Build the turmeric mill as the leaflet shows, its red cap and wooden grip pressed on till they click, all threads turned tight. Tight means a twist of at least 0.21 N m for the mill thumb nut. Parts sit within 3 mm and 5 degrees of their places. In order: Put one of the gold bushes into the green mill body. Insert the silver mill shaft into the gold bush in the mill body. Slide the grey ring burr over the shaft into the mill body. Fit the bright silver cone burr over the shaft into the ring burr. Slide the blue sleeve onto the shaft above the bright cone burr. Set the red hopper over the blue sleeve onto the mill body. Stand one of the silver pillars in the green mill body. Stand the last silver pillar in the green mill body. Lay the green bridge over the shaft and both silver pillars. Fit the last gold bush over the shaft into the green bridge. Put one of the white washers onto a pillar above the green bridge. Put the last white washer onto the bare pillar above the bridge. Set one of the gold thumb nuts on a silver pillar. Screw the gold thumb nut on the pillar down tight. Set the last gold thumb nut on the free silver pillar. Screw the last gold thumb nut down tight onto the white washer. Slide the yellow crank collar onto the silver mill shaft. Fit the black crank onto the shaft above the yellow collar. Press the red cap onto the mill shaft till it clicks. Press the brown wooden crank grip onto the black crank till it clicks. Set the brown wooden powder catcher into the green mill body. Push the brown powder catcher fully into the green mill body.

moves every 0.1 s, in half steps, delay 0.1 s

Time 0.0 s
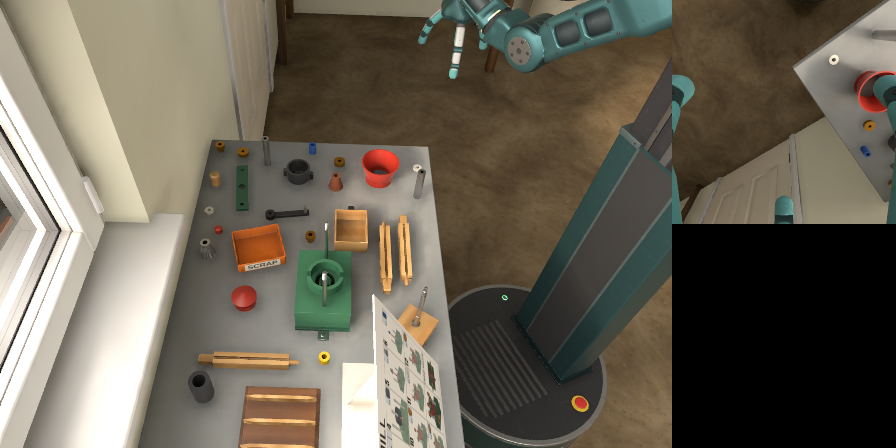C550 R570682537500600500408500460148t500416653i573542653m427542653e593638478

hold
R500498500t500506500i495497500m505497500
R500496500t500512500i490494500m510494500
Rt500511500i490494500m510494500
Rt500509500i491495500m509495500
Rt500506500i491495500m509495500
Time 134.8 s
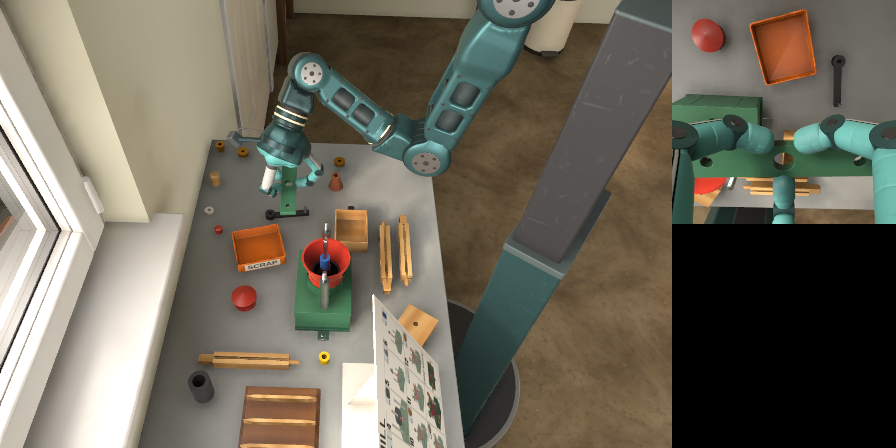C550 R479696434491600501547503588029t500483635i515509636m471517636e548672441

R562476408498504499500
R562478410498504499500
R556486418498504499500
R548496430498504499500
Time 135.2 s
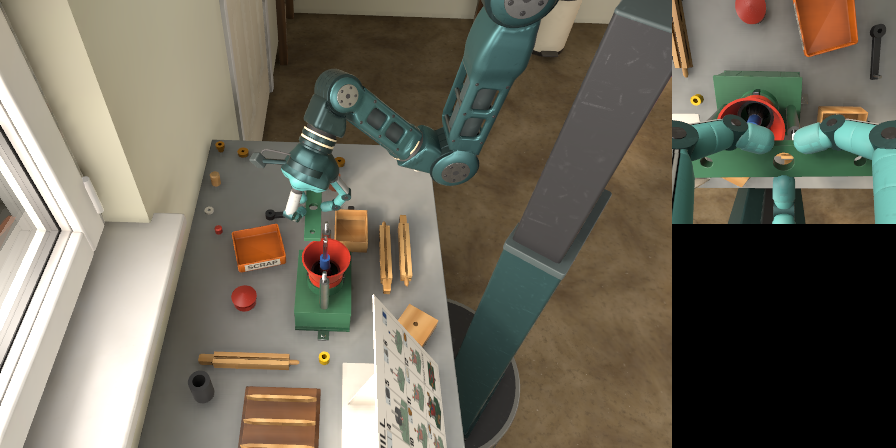C550 R491692416492600501550503587029t500483635i515509636m471517636e558673438

R533512453
R515522478
R503520493
R501512498500500500500
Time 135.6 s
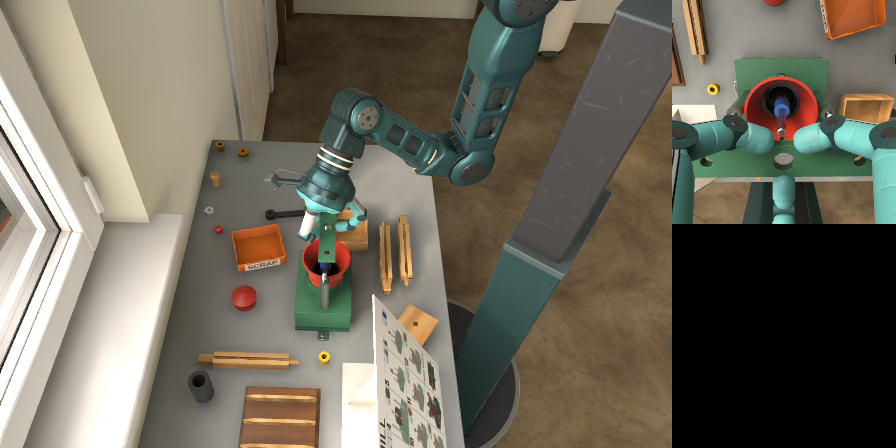C550 R496695409492600501551503586029t500483635i515509636m471517636e563673439

hold
hold
hold
R496514498
R493528497501498503500
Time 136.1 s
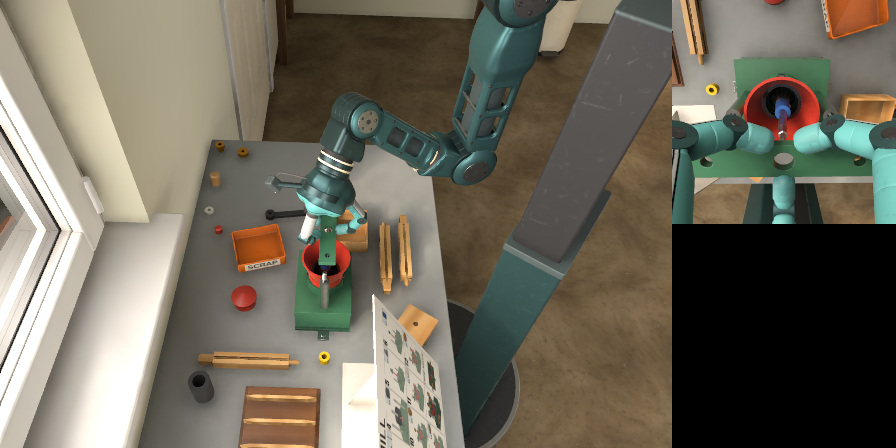C550 R496696409492600501551503586029t500483635i515509636m471517636e563673439

R495538497
R498536499501500503500
R501532503
R502524501
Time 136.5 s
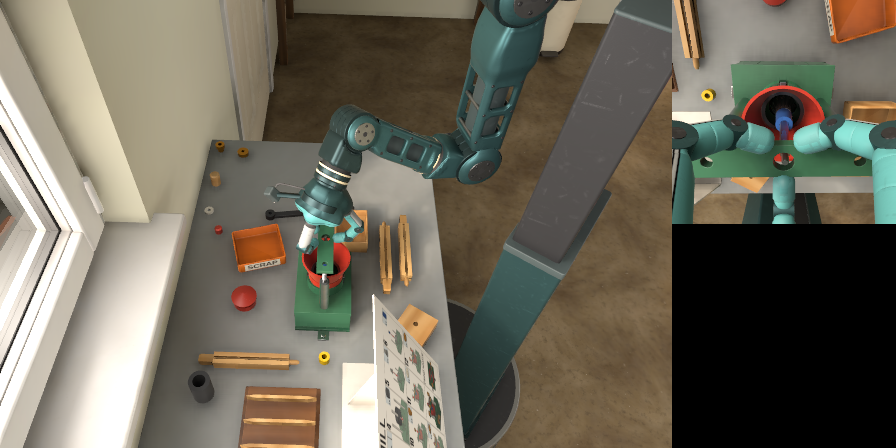C550 R495703409490600502550503586029t500483635i515509636m471517636e567673440

hold
R500504500
hold
hold
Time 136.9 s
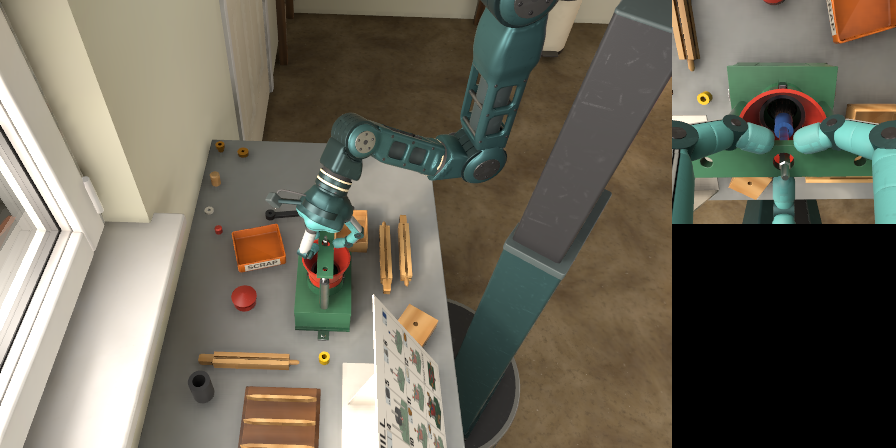C550 R495706409490599502550503586029t500483635i515509636m471517636e568673441

hold
R500500500
R500504500
R497506501
R500508500
R500508500
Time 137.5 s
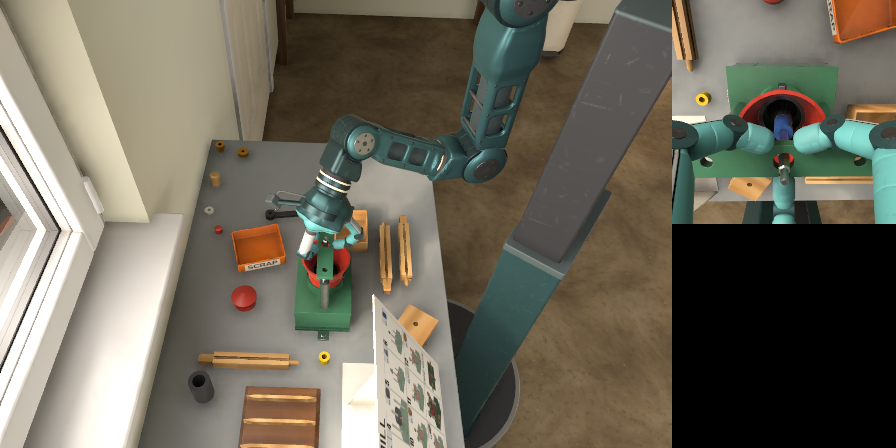C550 R494707409490600502550503586029t500483635i515509636m471517636e568673441

R500510500
R500512500
R500516500
R500516500
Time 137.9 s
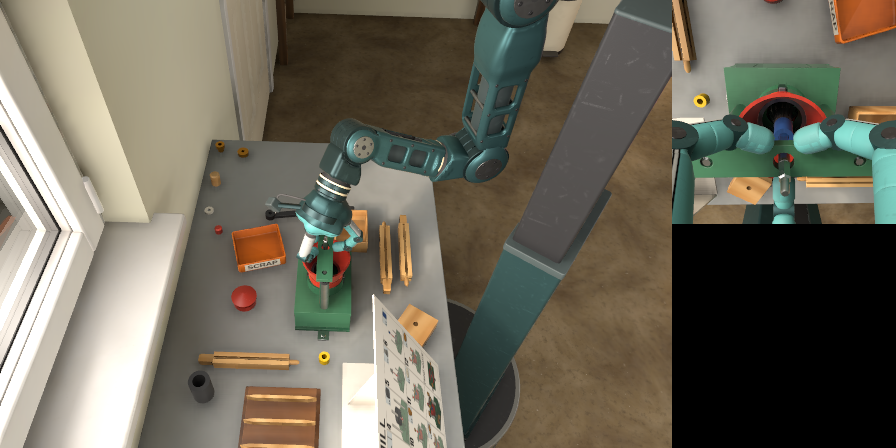C550 R495710409490600502550503586029t500483635i515509636m471517636e569673441

hold
hold
hold
R502502501
hold
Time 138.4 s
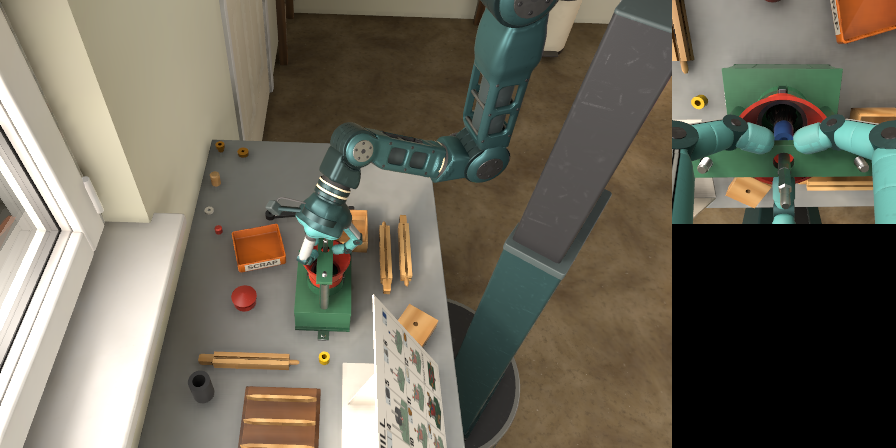C550 R495711409490599502550503586029t500483635i515509636m471517636e570673441

R502506501
R500508500
R500512500
R500510500
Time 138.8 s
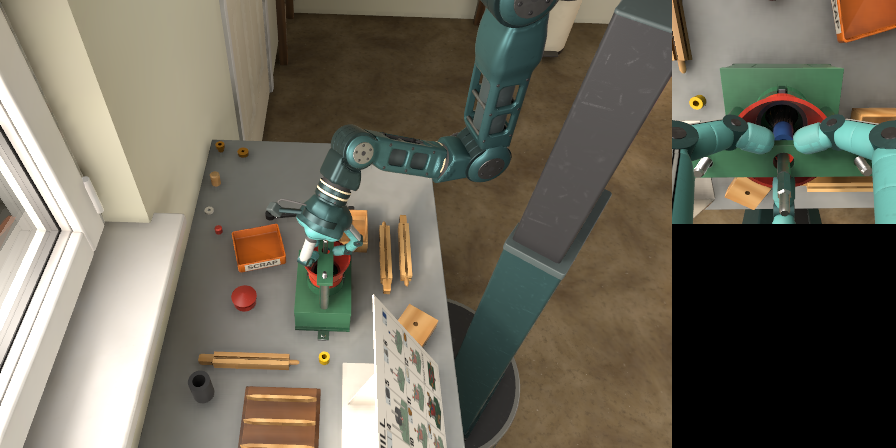C550 R495713409490600502550503586029t500483635i515509636m471517636e570673441

hold
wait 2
R500502500t500501498i496498496m509495496
Rt500495500i503502499m506497498
R500502500t500488502i510506501m502499500
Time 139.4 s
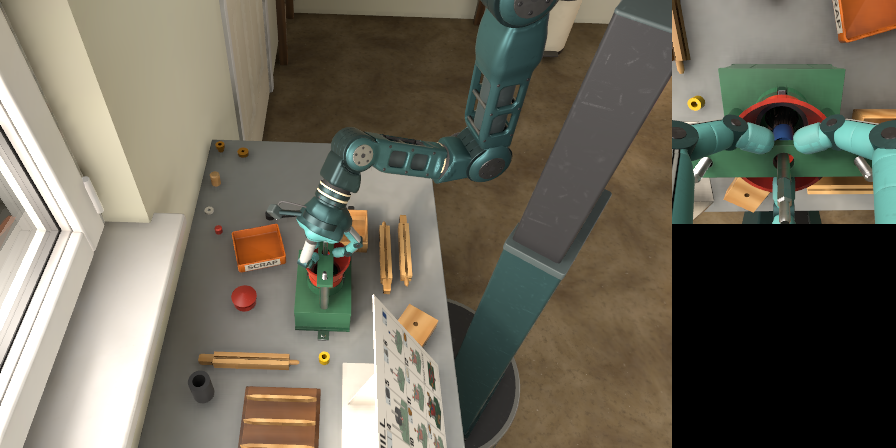C550 R495714409490599502550503586029t500482635i515509635m471517636e571673441

Rt500486503i512507501m501499500
Rt500490501i510506501
R498498499
R498486499t500499499i502501500
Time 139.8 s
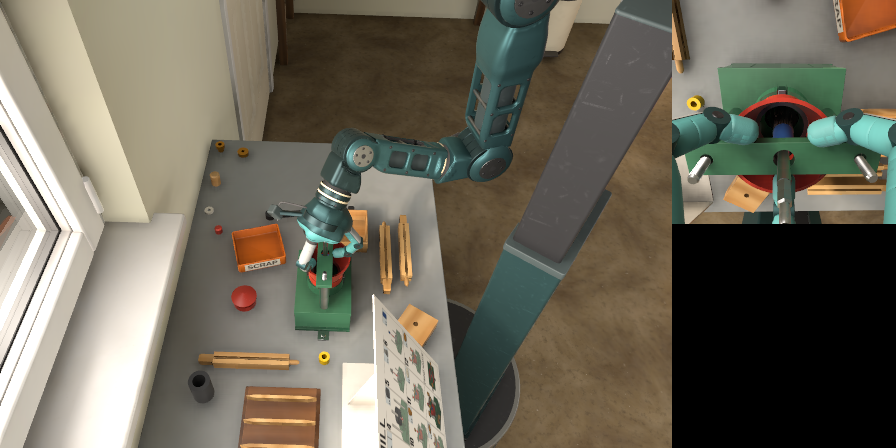C550 R495714409490599502550503586048t500468637i527516636m471517637e571673441

R498472499
R500456500
R502444501
R502434501
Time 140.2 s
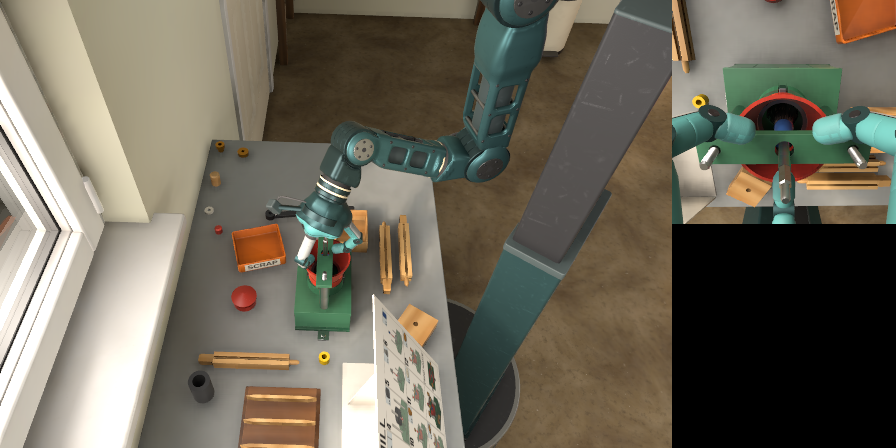C550 R495707409490599502550504586048t500468636i528516636m472516637e568673441

R500434500
R500444500
R500458500
R500478500
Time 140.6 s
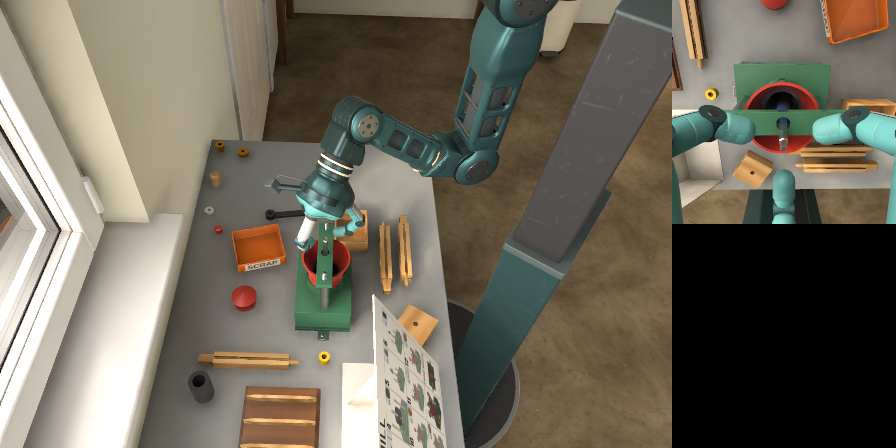C550 R495695409490599502550504586048t500468636i528516636m472516637e562673439

hold
hold
R500500500
hold
Rt500494506i505503506m495503506
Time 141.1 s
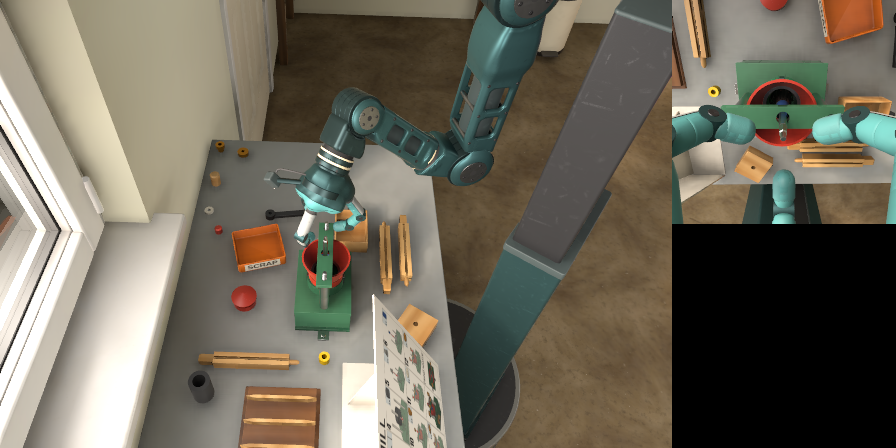C550 R495693409490599502550503586048t500468636i528516636m472516637e562673439

Rt500481514i519511515m481511515
Rt500462516i530517516m470517516
Rt500462509i534519509m466520509
Rt500469501
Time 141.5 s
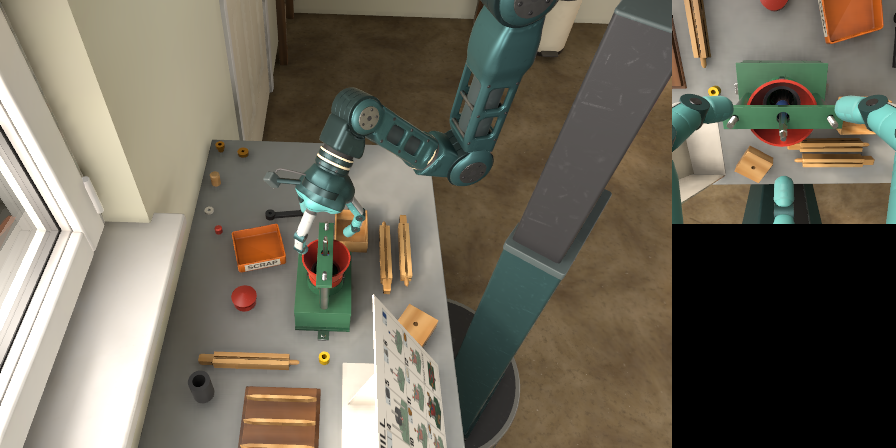C550 R495693409490600502550503586117t500432654i558533654m442533654e562673439

Ri516509499m485509499
Rt500493499
Rm496502499
hold
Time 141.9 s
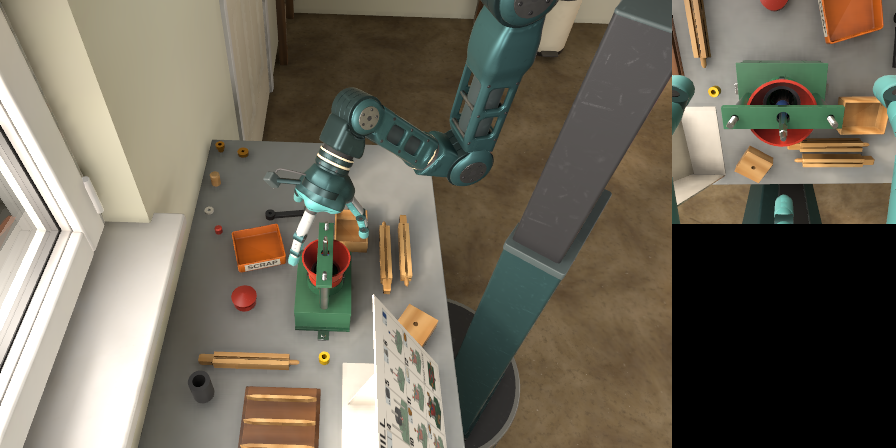C550 R495693409490600502550503586148t500416652i573542652m427542653e562673439

hold
R493492515500498500500t500506500i497498500m502499500
R483488532499496502500t500511500i492496500m507496500
R470508555501492503500t500512500i490494500m510494500
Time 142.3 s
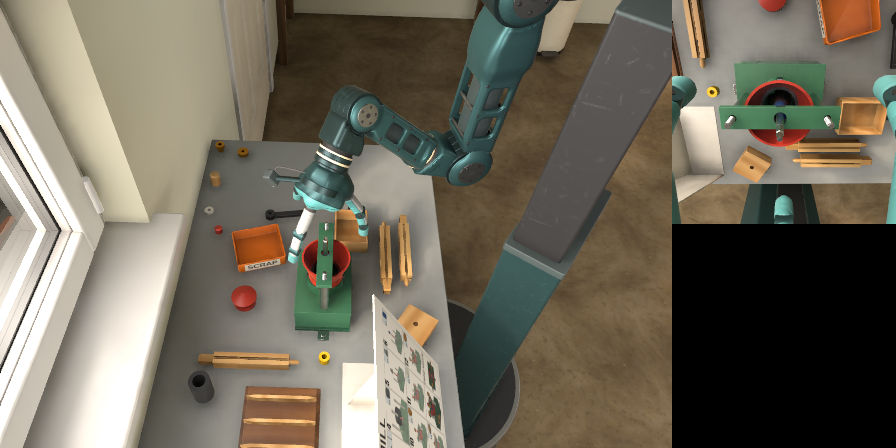C550 R493692412490599501549504587143t500422653i569540653m430540653e560673438

R460536572502488501500t500509500i491495500m510494500
R455554583502486501500t500506500i491495500m509495500
R453558588502486501500t500504500i491495500m509495500
R453558588504484502500t500504500i491495500m510495500
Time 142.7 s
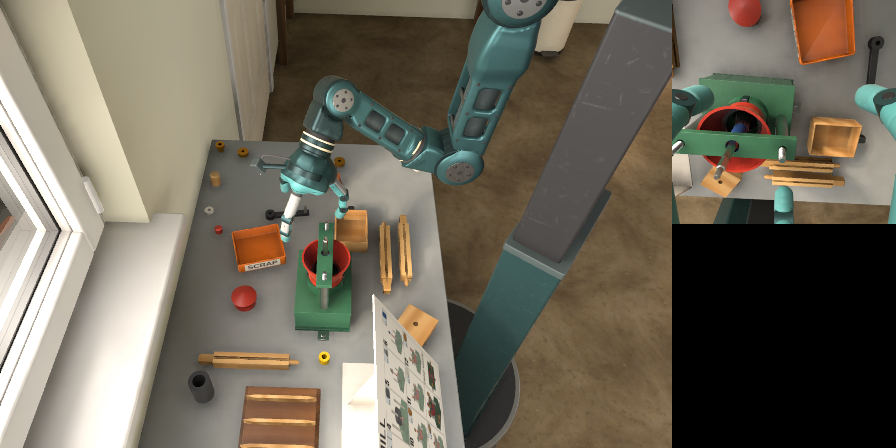C550 R485701428489599501541504591117t500432653i558533653m443533653e557673439

R452558586503480503500t500506500i491495500m510495500
R458554576506468507500t500507500i490494500m510494500
R465550566510456511500t500508500i490494500m510494500
R471544553515446516500t500508500i490494500m510494500
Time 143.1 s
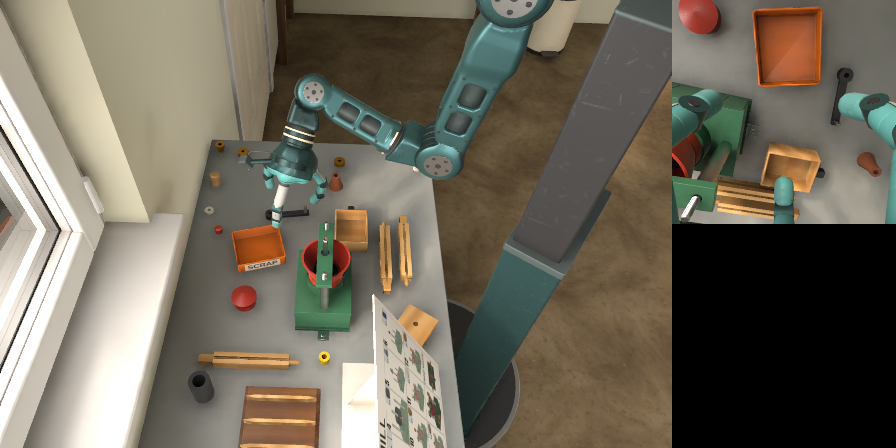C550 R476712444484599502520502598093t500440653i546527653m455526653e550672443

R476540542519440520500t500508500i490494500m510494500
R481536537525440522500t500508500i490494500m510494500
R482534534529442522500t500508500i489494500m511494500
R483532532533442520500t500511500i489494500m511494500
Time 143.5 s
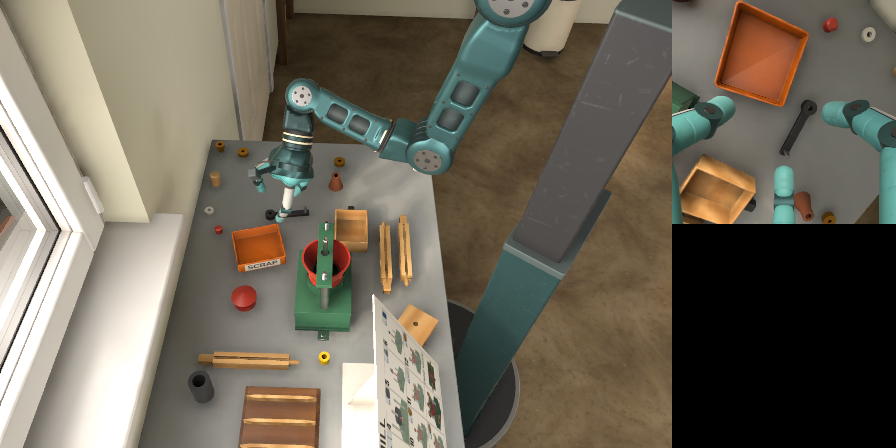C550 R471720452468595508480486597068t500451653i534520653m467519653e548672444

R484532530534442516500t500512500i490494500m510494500
R483528527533440511500t500512500i495497500m505497500
R483524527532440506500t500513500i496498500m503498500
R484518526532440502500t500502499i496498499m504498499
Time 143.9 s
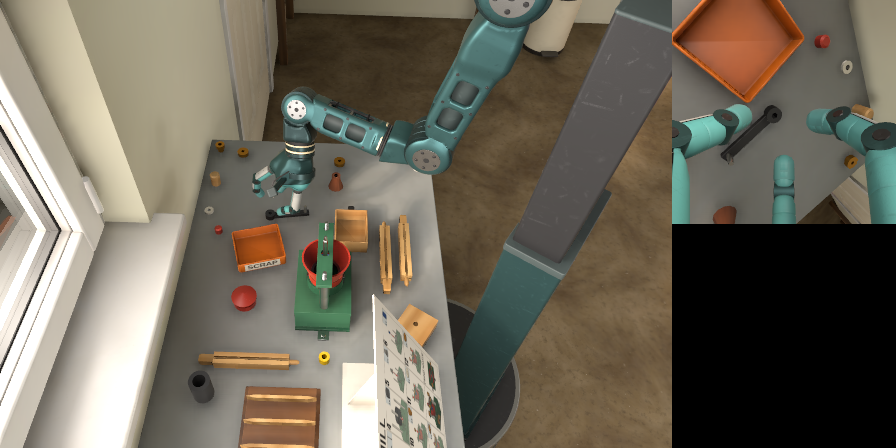C550 R467726459456589513445462574044t500466653i525515653m475514653e546672444

R486516525531440499500t500504498i492495497m508496497
R486510525530440496500t500505500i499500500m500500499
R486506525529438494500t500504500i498499499m502499499
R484500526530438492500t500506499i495497498m505497498
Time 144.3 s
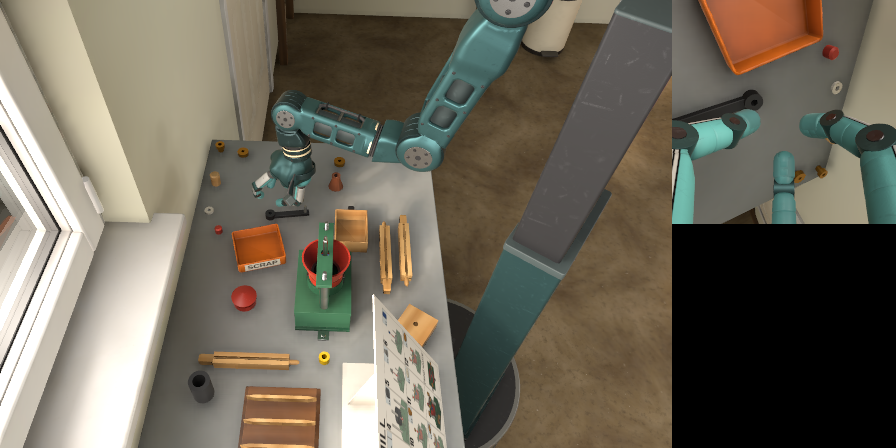C550 R464728464452587512420451535035t500471652i521512652m479512651e541670445

R485498524528438491500t500501500i503501500m497501501
R485494524528440491500i504502502
R485490524527440490500t500499501i505503502
R483484527526438486500
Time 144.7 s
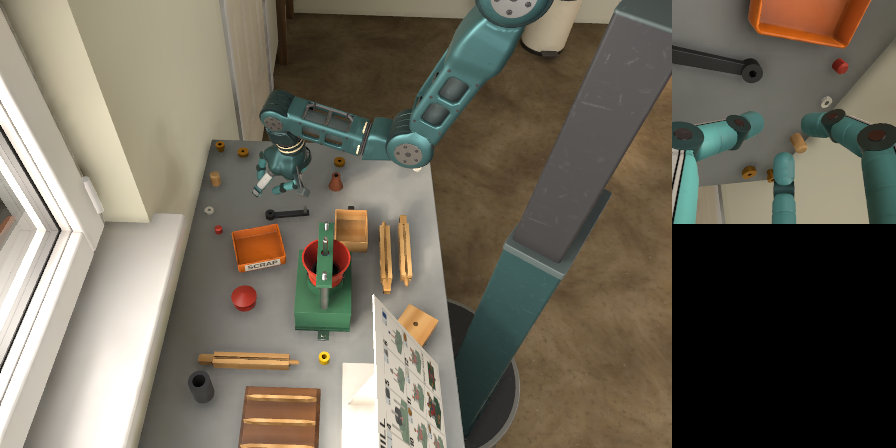C550 R461727469453588508412454488037t500472652i523513652m477513652e537669446

R483480527524440480500
R480476528522440475500
R479476530520442472500
R479474532516440470500
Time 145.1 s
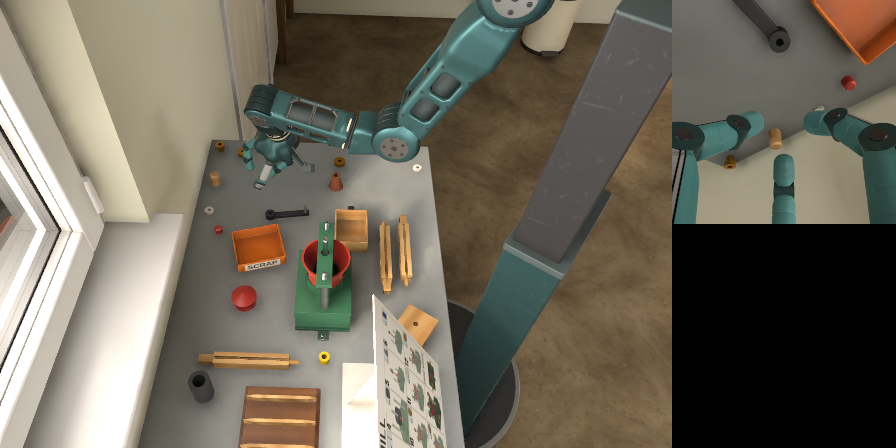C550 R458723475465594505421474445038t500473652i523514653m477514652e528666447

R478472534512440468500
R477470536511440472500
R477468536508438477500
R480470535509436484500
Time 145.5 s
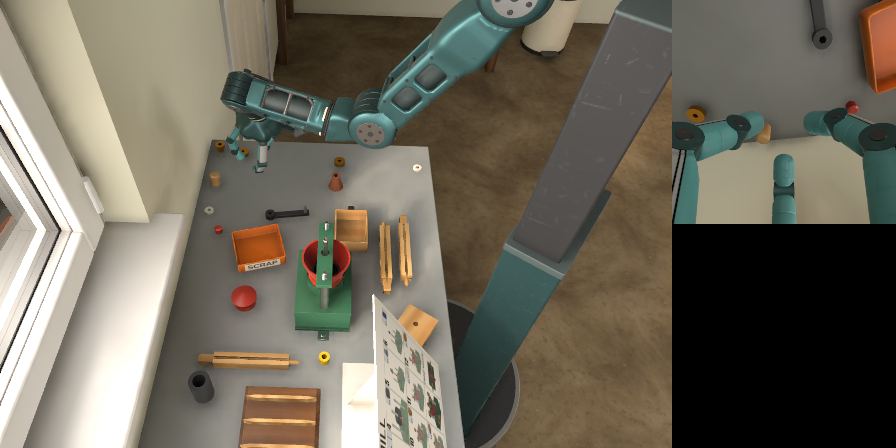C550 R454717482483599501448492415038t500473652i523514653m477514652e518660450

R479470536509434491500
R472468547509434495500
R463460560509438500500
R454454576508442502500
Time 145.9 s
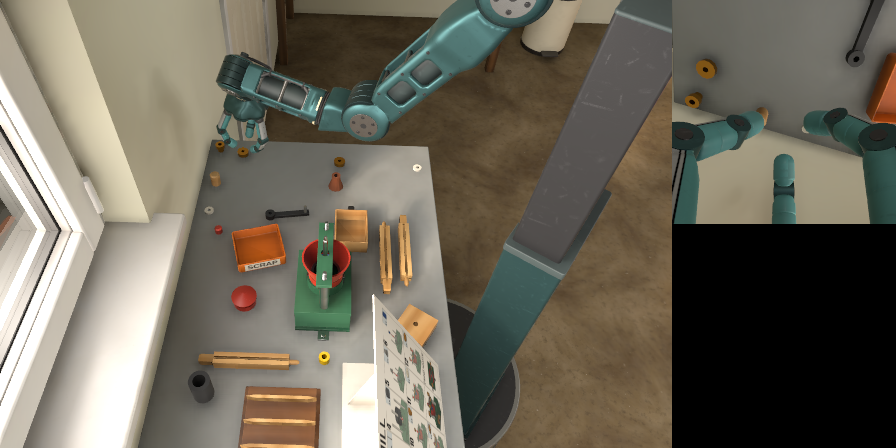C550 R449711490488599501486499401038t500473652i523514653m477514652e517659452

R450452585506446501500
R445448589506446501500
R446448588507446503500
R452452581507450503500
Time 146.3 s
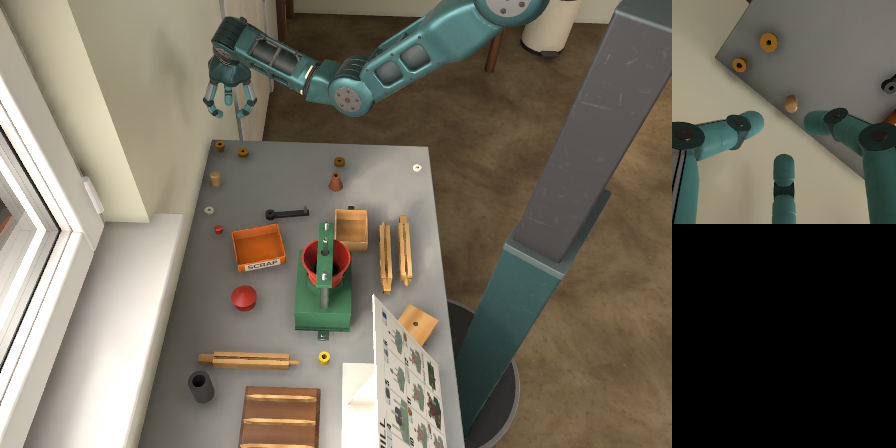C550 R437700509487599500530504405038t500473652i523514653m476514652e509650464

R458458571505456503500
R469468554506468501500
R477478536504478502500
R487488518502488501500
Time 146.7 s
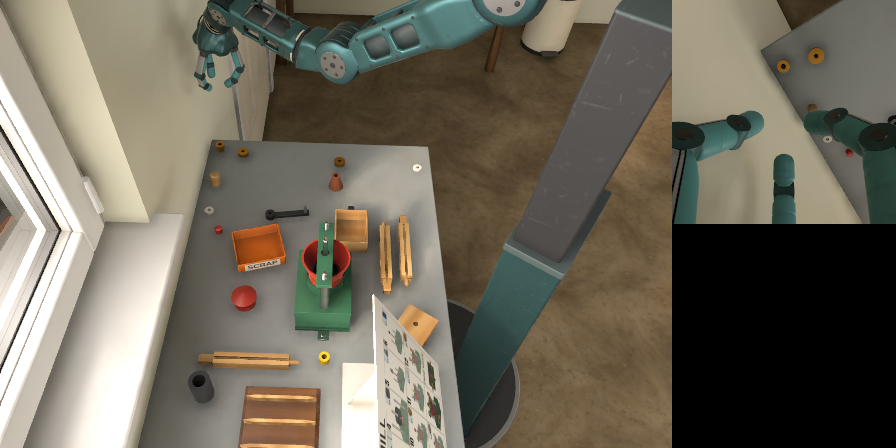C550 R430693521486599500552507415038t500473652i523514653m476514652e504640473

R494494508502494501500
hold
hold
hold
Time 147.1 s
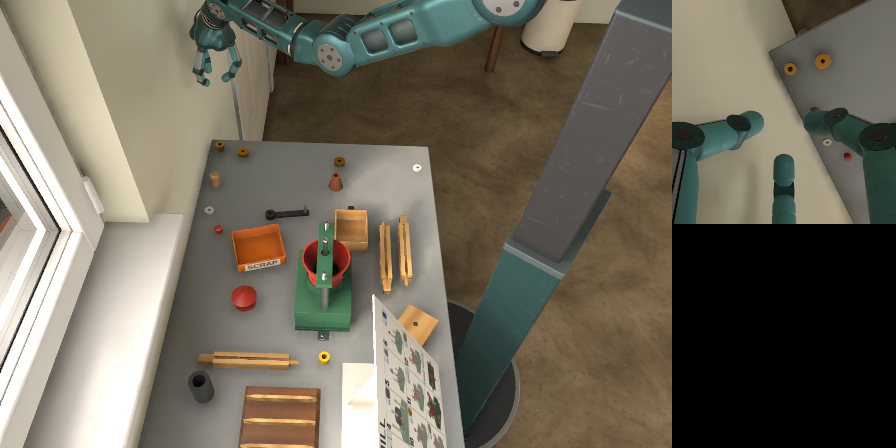C550 R429692522486599501555508417038t500473652i523514653m476514652e504639474

hold
R500506500e500506500
R500516500e500518500
R500530500e500530500
R500540500e500540500
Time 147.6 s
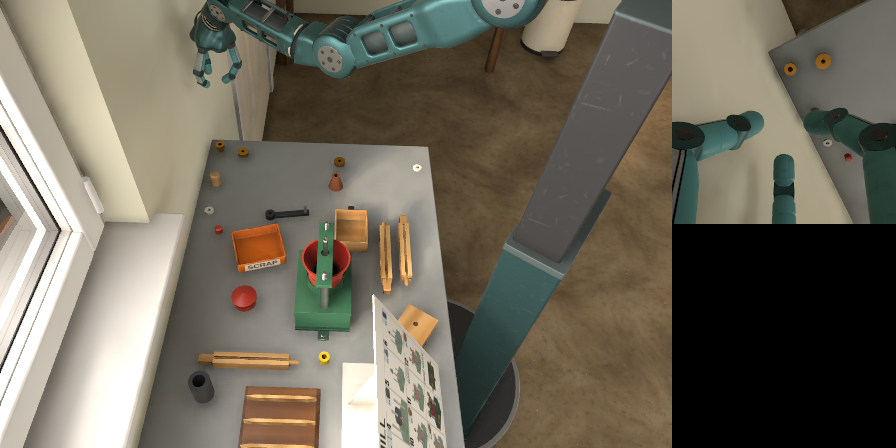C550 R429695522486599501555508417038t500473652i523514653m476514652e504642474

R500550500e502544501
R500556500e502544501
R500550500e500542500
R500544500e500542500
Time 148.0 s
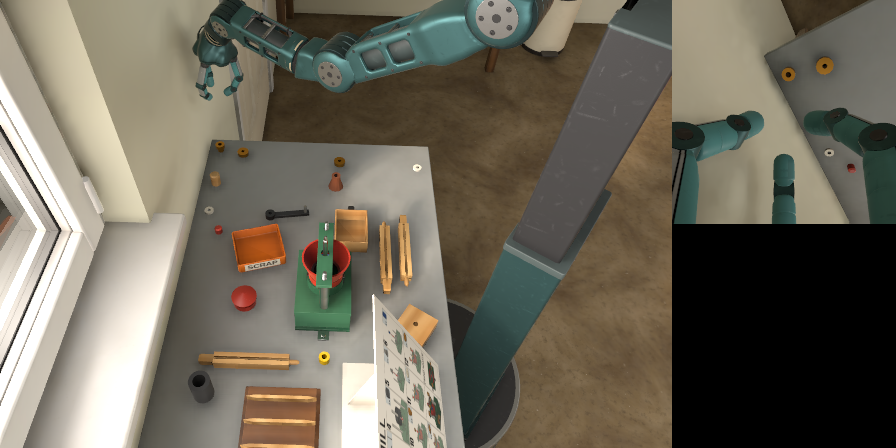C550 R429705522486599500554508417038t500473652i523514653m476514652e504651474

R500538500e500542500
R500540500e500542500
R500540500e500542500
R500542500e500542500
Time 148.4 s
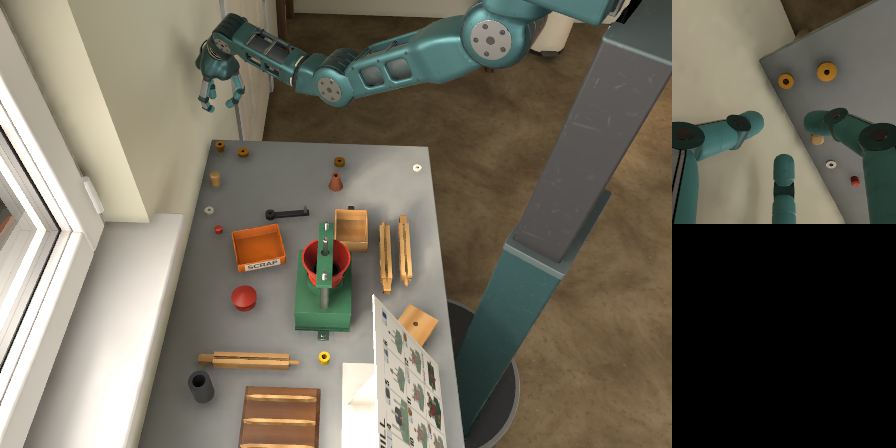C550 R429714522486599501554508417038t500473652i523514653m476514652e504660474

R500540500e500542500
R500542500e500542500
R500542500e500542500
R500542500e500542500
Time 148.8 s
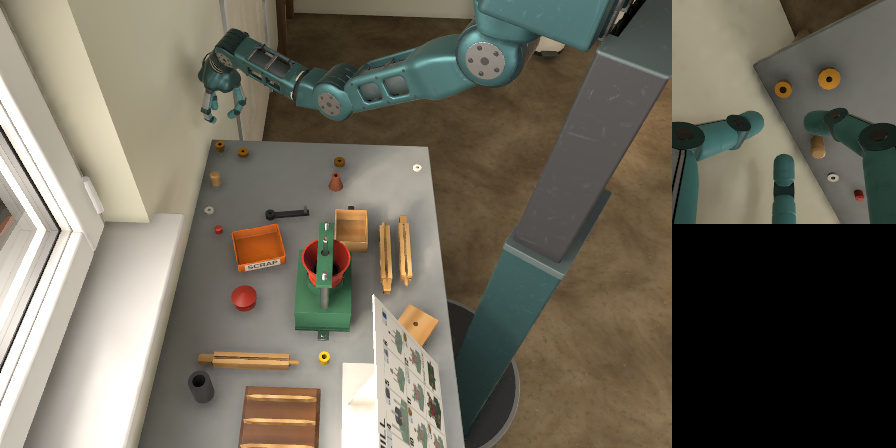C550 R429722522486599501554508417038t500473652i523514653m476514652e504669474

R500540500e502542501
R500540500e502542501
R500542500e502542501
R500542500e500542500
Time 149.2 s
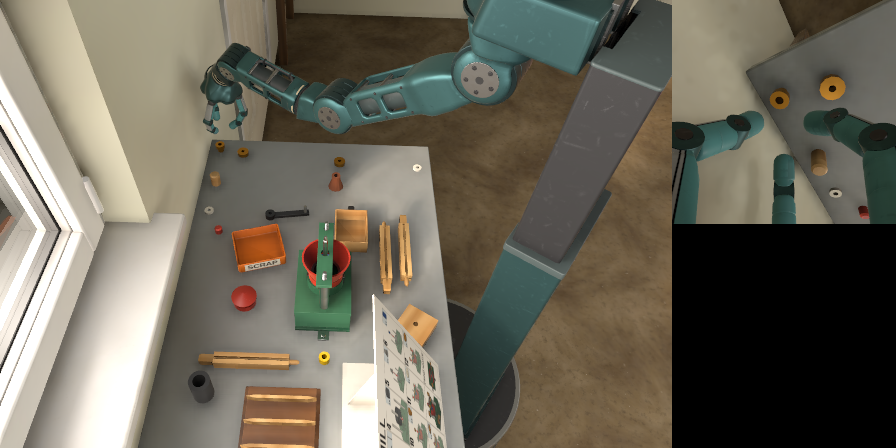C550 R429731522486599501554508417038t500473652i523514653m476514652e504677474

R500538500e500542500
R500528500e500542500
R500516500e500530500
hold
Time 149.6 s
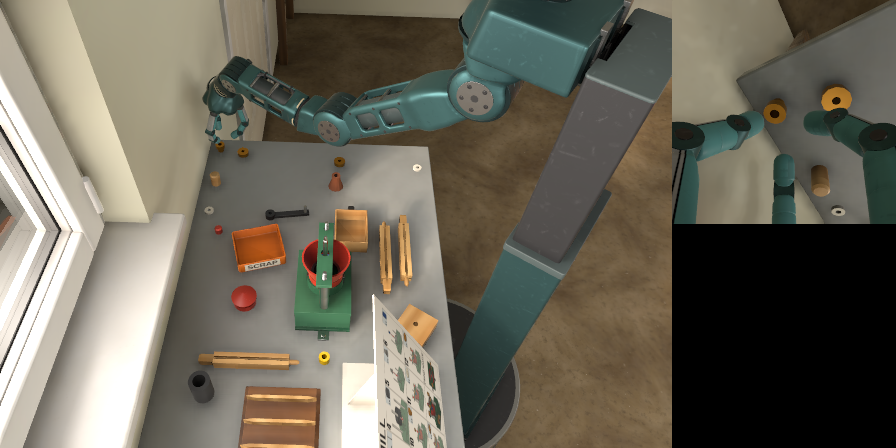C550 R429738522486599501555508417038t500473652i523514653m476514652e504685474

R500500500
hold
hold
hold
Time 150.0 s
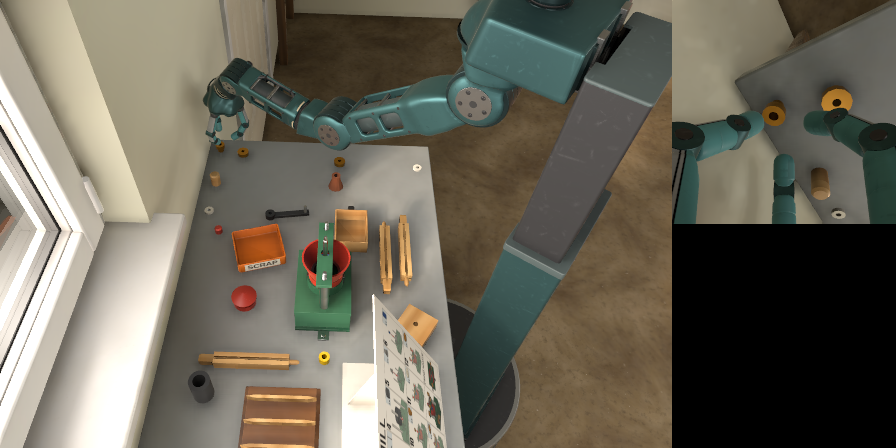C550 R429738522486599501554508417038t500473652i523514653m476514652e504685474

R491516505498506499500
R485530509498510499500
R486536507498508499500
R492536503499504502500
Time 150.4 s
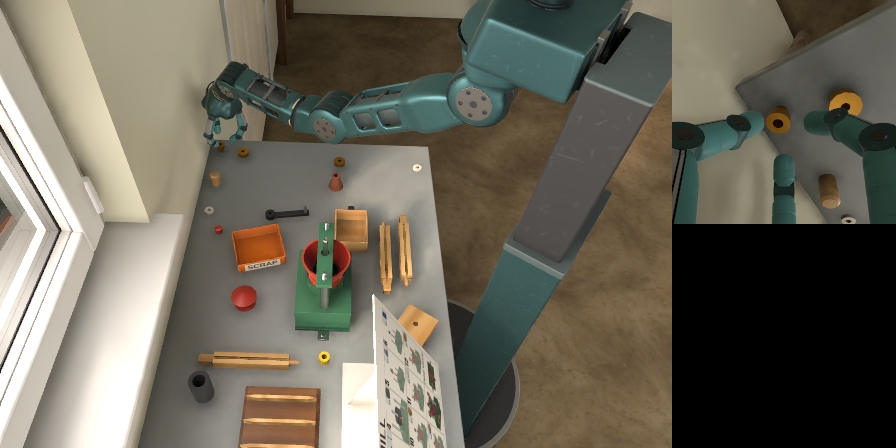C550 R427743523487599500551507414038t500473652i523514653m476514652e500680475

R496532500
R497526501
R497516501
hold
